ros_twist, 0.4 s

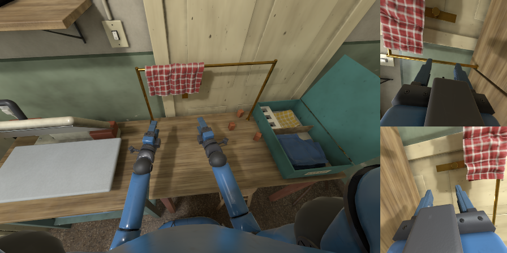R 586 -108 211, 98 21 -6, 6 1 100, 58. L 586 128 213, 98 -17 -6, -6 1 -100, 57. Base. Head -6 53. Camera 104 -7 829, 60 -6 -79, -10 -100 0

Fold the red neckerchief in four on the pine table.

right_twist: {linear: {x: 0.058, y: 0.001, z: 0.050}, angular: {x: 0.12, y: -0.61, z: -0.03}}
right_gripper: {position: 0.058}
left_twist: {linear: {x: 0.059, y: -0.001, z: 0.049}, angular: {x: -0.10, y: -0.62, z: 0.01}}
left_gripper: {position: 0.057}
cmd_vel: {linear: {x: 0.000, y: 0.000}, angular: {z: 0.000}}
head: {pan: 0.00, tilt: 0.00}
